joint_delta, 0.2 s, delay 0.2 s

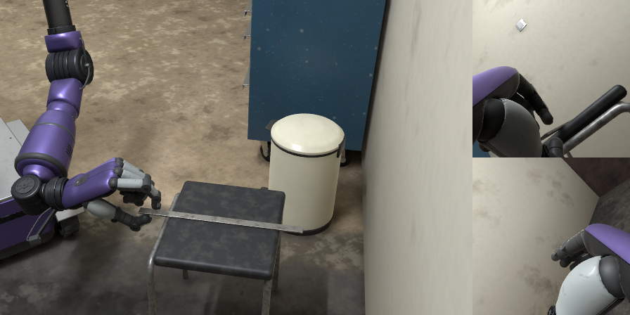R joints 11 24 -19 111 24 -19 88, 798 -155 651, 44 89 -10, 89 -45 -7, 168, tips 26 -19 216, 37 182 218, 7 183 219, -22 184 213, -49 181 180. L joints 28 1 -45 62 96 93 -77, 810 316 408, 51 70 -50, -36 -35 -87, 15, tips 29 -53 195, 30 -112 198, 11 -76 129, -17 -70 116, -37 -68 104. Torso joints 239. Camera 1880 -203 1369, -67 49 -55, 58 81 2

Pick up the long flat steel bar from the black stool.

Rt500500500i500500500m500500500r500500500l500500500 L500500500500500500500493t500496500i501507500m500500500r500500500l501500499
